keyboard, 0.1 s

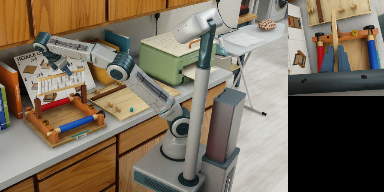R -322 743 1587, 36 82 44, 64 13 -76, 7. Base. Camera 1017, 2 47 88, 100 -5 0

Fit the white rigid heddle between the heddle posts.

> a1 f4 x7
